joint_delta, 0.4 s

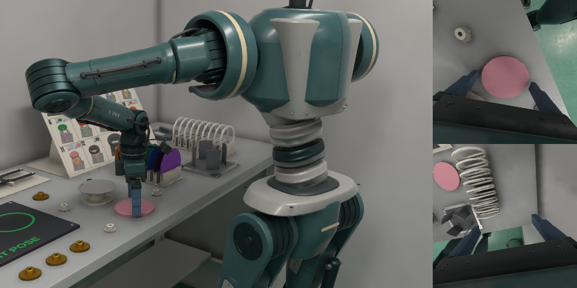R joints 92 46 -91 83 91 -91 -164, 530 -278 213, -1 -1 -100, 35 -94 0, 110. L joints 64 73 -104 131 -123 67 -50, 273 277 22, 0 -1 -100, -90 43 0, 110. Torso joints 485. Base. Camera -748 873 533, 73 -62 -29, -63 -77 4

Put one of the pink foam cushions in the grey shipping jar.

L490494496489490490502500 B500500500
